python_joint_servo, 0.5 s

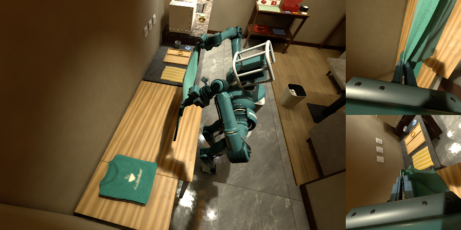R joints 158 43 -112 112 -92 114 -28, 397 -297 554, 54 -62 -57, -73 -1 -68, 7. L joints 155 65 -99 110 -77 97 -44, 393 303 548, 67 0 -74, -74 0 -67, 6. Torso joints 413. Base. Camera 348 839 1159, 11 -59 -80, -97 -22 3
right.servo_j([2.761, 0.747, -1.947, 1.957, -1.604, 1.996, -0.495])
right.gripper.move(0.007)
left.servo_j([2.703, 1.130, -1.734, 1.928, -1.350, 1.696, -0.775])
left.gripper.move(0.006)
torso.move(0.413)
base.move(0.000, 0.000, 0.000)

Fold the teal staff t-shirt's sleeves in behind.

right.servo_j([2.808, 0.824, -1.922, 2.079, -1.551, 2.012, -0.442])
right.gripper.move(0.008)
left.servo_j([2.691, 1.215, -1.645, 2.045, -1.333, 1.755, -0.726])
left.gripper.move(0.007)
